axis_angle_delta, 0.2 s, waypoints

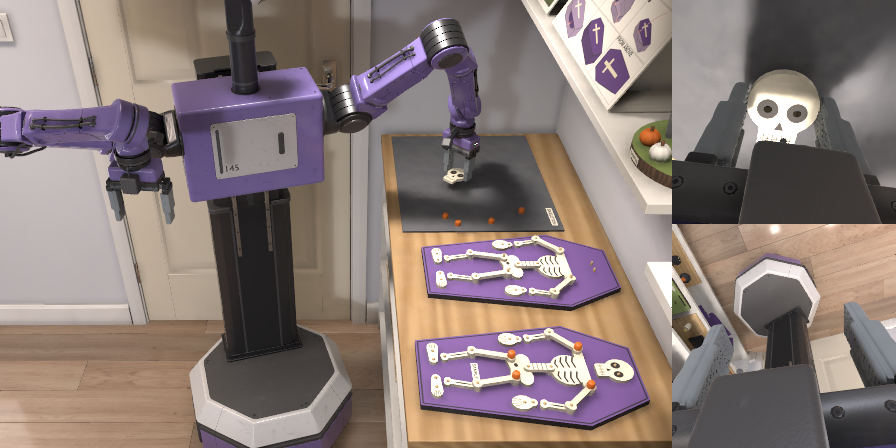R 343 -267 287, 0 0 -100, -38 -93 0, 94. L 22 579 46, 0 0 -100, 87 49 0, 57. Base. Camera 1624 -211 1146, -78 21 -59, 27 96 -1

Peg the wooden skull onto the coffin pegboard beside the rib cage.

right position: 0.0 0.0 0.0; rotation: 0.91 0.40 0.06 0.1
left position: 2.3 3.2 4.5; rotation: 0.00 0.00 -1.00 4.5; gripper: 4.7
base: 0.0 0.0 0.0
